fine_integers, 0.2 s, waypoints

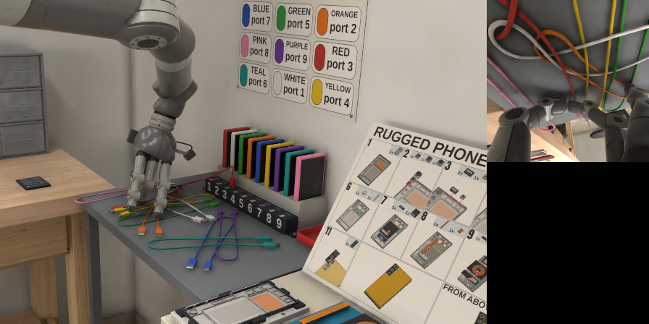R 604 58 12, -38 10 -92, -56 -82 14, 0, tips 0 -11 158, 30 106 170, 0 8 160, -30 103 172. Base. Camera -263 -810 473, 80 53 -29, 56 -83 4
60359,5799,1238,29106,-9440,-6182,0,0,-1132,15750,3034,10601,17008,0,817,15973,-3034,10317,17234,0,0,0

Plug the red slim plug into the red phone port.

60362,5821,1179,29172,-9433,-6193,317,0,-1633,15750,3034,11913,16105,0,1318,15969,-3034,11794,16267,21,0,-3
